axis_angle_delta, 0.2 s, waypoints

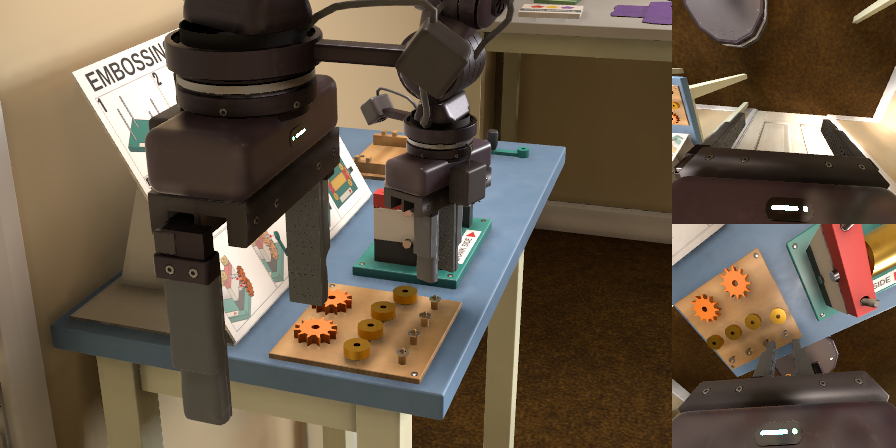R 471 -59 60, 0 0 -100, -38 -92 0, 22. L 433 421 242, 0 0 -100, 0 100 0, 110. Base. Camera 239 812 484, 34 -86 -39, -93 -35 -2

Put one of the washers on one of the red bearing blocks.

right position: 0.4 -0.4 -3.2; rotation: 0.49 -0.10 -0.87 0.4
left position: 0.0 -0.1 0.0; rotation: 0.86 -0.50 -0.09 0.1
base: 0.0 0.0 0.0
